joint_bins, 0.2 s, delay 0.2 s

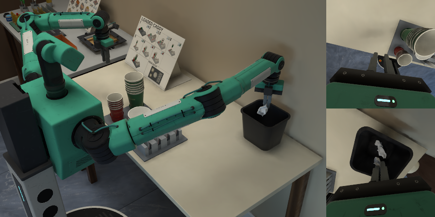R joints 108 28 -122 38 -63 89 -26, 790 -407 193, 0 0 -100, 52 -86 0, 2. L joints 133 63 -111 120 115 -96 56, 448 304 262, 0 0 -100, 1 -100 0, 18. Torso joints 534. Camera -393 -1207 1191, 50 64 -59, 77 -64 -5

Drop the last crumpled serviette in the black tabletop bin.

123 131 128 134 126 121 131 0 128 128 128 128 128 128 128 41 128
